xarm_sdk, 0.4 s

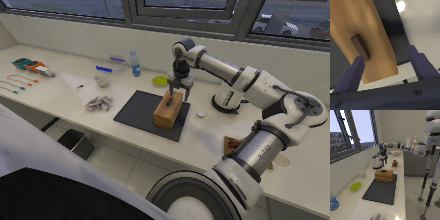R 669 175 196, 0 0 -100, -8 -100 0, 71. Base. Camera 240 35 599, 59 30 -75, 45 -89 0
arm.set_servo_cartesian([669.3, 175.2, 196.2, 179.8, -0.3, -4.4])
arm.set_gripper_position(549)
base.move(0.0, 0.0, 0.0)

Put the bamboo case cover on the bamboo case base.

arm.set_servo_cartesian([671.8, 224.1, 171.5, 180.0, -0.5, 4.1])
